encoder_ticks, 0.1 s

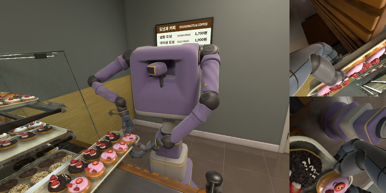R joints 46 56 -95 123 34 -47 -101, 325 -185 928, 76 30 -58, -65 23 -73, 0, tips 17 36 104, 26 51 105, 7 51 105. L joints 54 8 -117 60 -127 -26 10, 422 -102 922, 21 -92 34, -7 33 94, 20, tips 17 -25 104, 26 -60 106, 7 -60 106. Torso joints 508. Camera 1048 269 1422, -88 -38 -29, -38 92 -6
2577,2685,972,3452,2438,1511,898,0,17,36,104,26,51,105,7,51,105,2663,2139,711,2732,599,1747,2165,20,17,-25,104,26,-60,106,7,-60,106,508

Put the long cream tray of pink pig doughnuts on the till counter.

2599,2641,992,3402,2459,1503,903,0,18,62,90,26,31,94,7,40,100,2691,2074,622,2578,558,1625,2315,5,20,-54,92,26,-36,95,7,-47,101,508
